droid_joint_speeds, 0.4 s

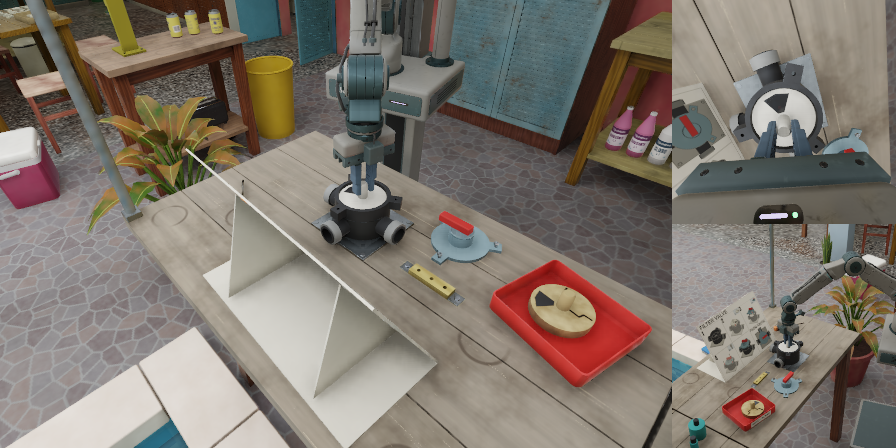R joints -22 50 7 78 -7 53 149, 610 272 106, 0 0 -100, -88 48 0, 20. Torso joints 592. Camera 1201 613 581, -63 -44 -65, -55 83 -3

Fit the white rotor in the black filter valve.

[-0.01, 0.00, -0.01, 0.00, 0.00, 0.00, 0.01, 0.59, 0.000]
